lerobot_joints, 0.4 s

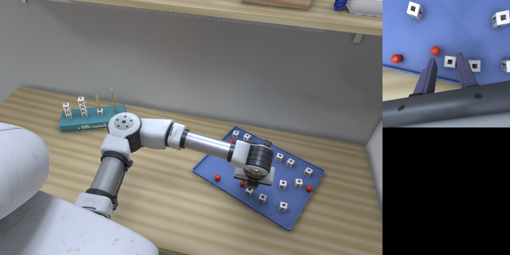R joints -20 96 91 107 108 89 -94, 733 -259 70, 40 5 -91, 12 -99 -1, 32. Torso joints 570. Base. Camera 91 -289 867, 69 26 -68, 36 -93 2
{"j1.pos": -19.5, "j2.pos": 96.0, "j3.pos": 90.9, "j4.pos": 106.8, "j5.pos": 108.4, "j6.pos": 89.5, "j7.pos": -94.4, "grip.pos": 29, "t1.pos": 569.6, "forward.pos": 0.0, "left.pos": 0.0, "turn_left.pos": 0.0}

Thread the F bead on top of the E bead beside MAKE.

{"j1.pos": -6.4, "j2.pos": 94.1, "j3.pos": 92.2, "j4.pos": 98.4, "j5.pos": 110.1, "j6.pos": 89.5, "j7.pos": -95.7, "grip.pos": 29, "t1.pos": 570.2, "forward.pos": 0.0, "left.pos": 0.0, "turn_left.pos": 0.0}
